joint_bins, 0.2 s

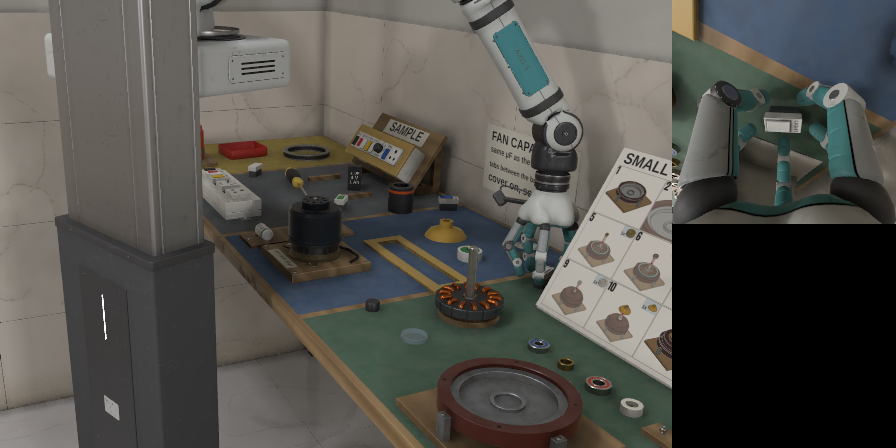R joints 48 73 73 -8 35 9, 449 -468 29, -7 -5 -100, 64 -77 0, 64, tips 0 -39 146, 36 -12 146, 25 35 147, -23 31 147, -44 -14 146. Torso joints 860. Base. Camera -742 -1060 544, 69 64 -32, 68 -73 2

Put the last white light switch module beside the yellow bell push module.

132 126 130 145 128 103 101 128 128 128 128 128 128 127 127 128 128 128 128 129 128 128 128 128 128 128
